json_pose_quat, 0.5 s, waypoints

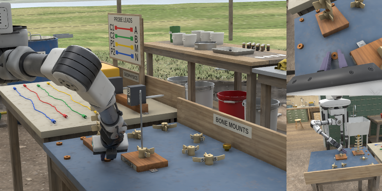R 557 11 17, 23 69 -68, 95 -32 -1, 21. Base. Camera -126 -1349 546, 51 83 -21, 85 -53 -3
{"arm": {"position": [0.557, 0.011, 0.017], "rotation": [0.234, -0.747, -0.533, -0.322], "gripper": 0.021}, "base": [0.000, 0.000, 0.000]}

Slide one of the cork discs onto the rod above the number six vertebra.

{"arm": {"position": [0.572, -0.004, 0.195], "gripper": 0.000}}
